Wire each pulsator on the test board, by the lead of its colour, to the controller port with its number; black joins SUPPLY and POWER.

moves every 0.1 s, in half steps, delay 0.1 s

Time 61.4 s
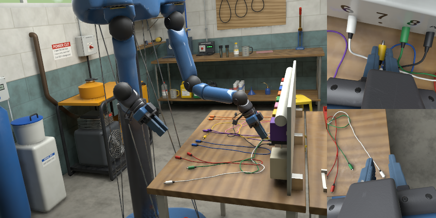C515 R491606557564573477467500406029e452594645 L614654637546587481462500408014e534590707

hold
hold
L518500504501500498500
L531498506
L531498500
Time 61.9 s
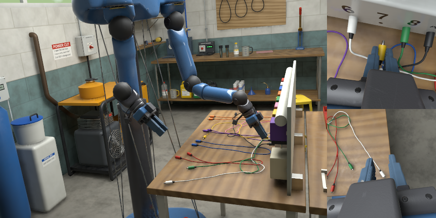C515 R491606557564573477467500406029e452594645 L615653637547586481462500408014e534590707

L526498495
L523498492
L518500491
L518498491
L520498490
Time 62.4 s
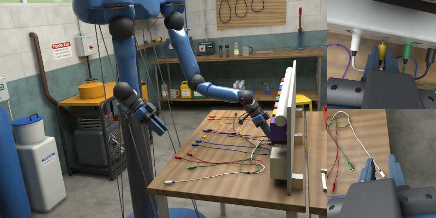C515 R491606558564573477467500406029e452594645 L622653636547586481462501408014e539588703

L525498487
L531496485
L531498485
L524498487
L509498494
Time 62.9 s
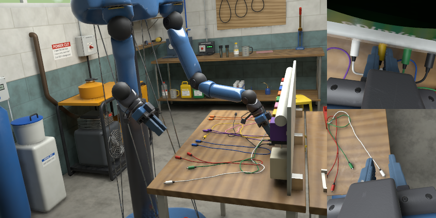C515 R490606558564573477467500406029e452594645 L624653636545588482462501408014e543586700

L498498499
L496500499
hold
hold
L498500499498502499514
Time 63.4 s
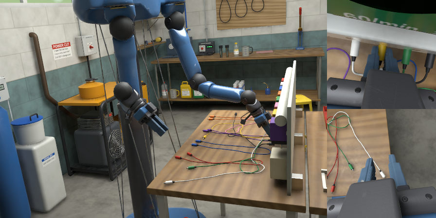C515 R491606557564573477467500406029e452594644 L624653636547586481462501408014e541588702

hold
hold
L498498499500500500500
L498498501
hold
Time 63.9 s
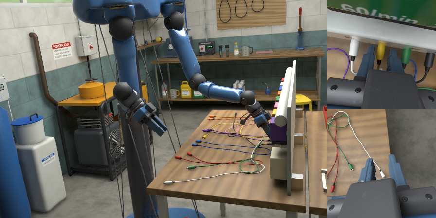C515 R491606557564573477466500406029e452594644 L624653635547586481461500408028e541588702

L497496503500500500506
L489478507500496500500
L478462518498488501500
L468460544499468502500
L463466570501448504500
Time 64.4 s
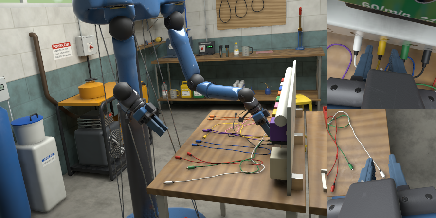C515 R491606557564573477467500406029e452594645 L622649637548586482465500406034e538589705

L466478588501438502500
L468490596501436502500
L469498600501434504500
L471500599501434504500
L471500601501434502500
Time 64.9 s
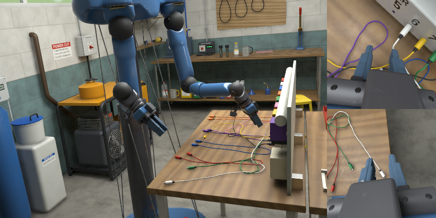C515 R491606558564573477467500406029e452594644 L612643660548587509520499402034e529592713

L469500600499434502500
L467500598499434502500
L467500598499434502500
L467500598499434502500
L464500597499434502500
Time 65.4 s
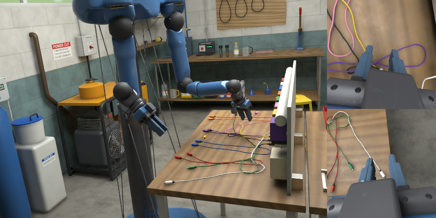C515 R491606557564573477467500406029e452594644 L603643687532589533573499432034e524594720

L465500594499434502500
L465500592499434502500
L465500592498434501500
L465500592498436501500
L466498588496436501500
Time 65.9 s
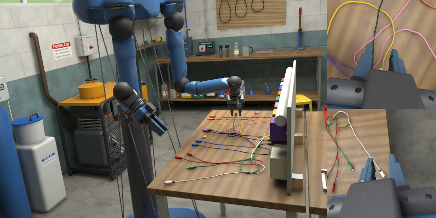C515 R491606557564573477467500406029e452594644 L593643713506590543599499487034e519594725

L465498586494436500500
L467500584491438498500
L469500583488438495500
L471500583490436492500
L469502585492436494500
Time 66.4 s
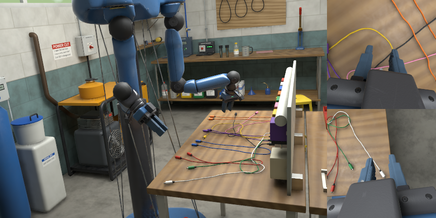C515 R491606557564573477467500406029e452594644 L584643736484594531589500546034e514594726

L469502585495438495500
L469506583499438496500
L471514576502442499500
L472520566502452501500
L477524544505470509500
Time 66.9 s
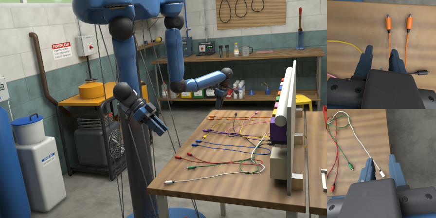C515 R491606557564573477467500406029e452594644 L575645759474596514547500588034e515594725

L483524521509488516500
L491516506508498512500
hold
hold
hold
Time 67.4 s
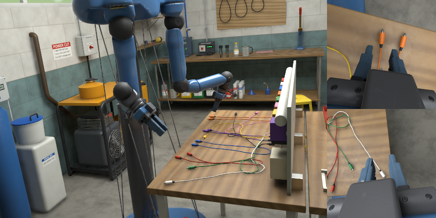C515 R491606557564573477467500406029e452594644 L571650765464592514534499594034e518594726

L495518504500496508500
L488536508502492516500
L484546509504490515500
L483552507504492514500
L483546507502496508500
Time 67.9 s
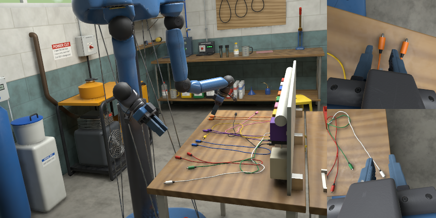C515 R491606558564573477467500406029e452594644 L568656766456589513529500596034e521594728

L485534506
L488522503
L494512500
hold
L500502500
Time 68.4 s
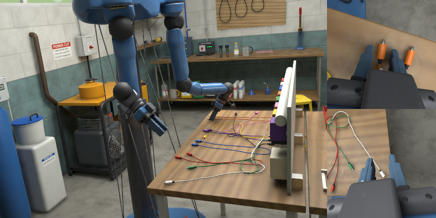C515 R491606557564573477467500406029e452594644 L565665767452587513527500596034e522594728

L500502500500500500466
hold
hold
hold
hold
hold
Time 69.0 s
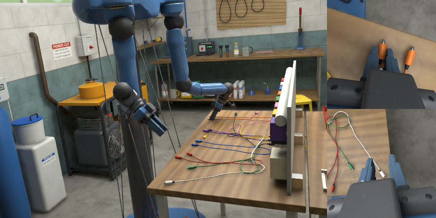C515 R491606557564573477467500406029e452594645 L565665767452587514527500596014e522594728

hold
hold
L500474500500504500500
L503446495500512500500
L514434482500532500500
L522436467498554499500
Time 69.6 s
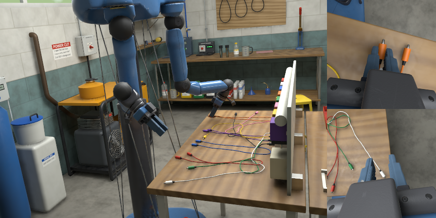C515 R491606558564573477467500406029e452594645 L566658766454587517534500594014e520594727

L530442457497564497500
L534452449497564497500
L537460444499564498500
L538464442501564502500
L538466442503564503500
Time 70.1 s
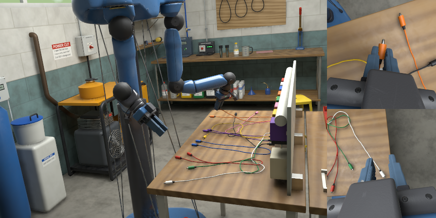C515 R491606557564573477466500406029e452594645 L575644753473588539581500558014e512594725

L540468440503564503500
L543472437502566501500
L544476434502566499500
L542482433500564500500
L543488430498564501500
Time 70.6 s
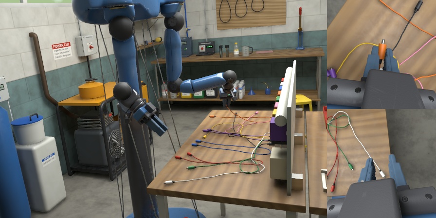C515 R491606557564573477466500406029e452594645 L586636735500586551600500500014e510594727

L545494428498564501500
L545500428500564500500
L542506426499564498500
L542512426498564499500
L542518426498566501500
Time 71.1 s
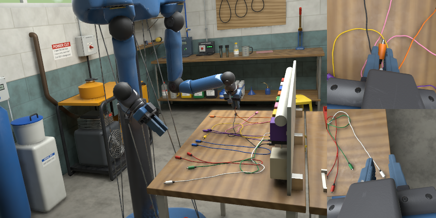C515 R491606557564573477467500406029e452594645 L598636715529586542581501442014e511594728

L540524427498566501500
L538528427500564500500
L538532427500564500500
L538532427498566501500
L537532430498564501500
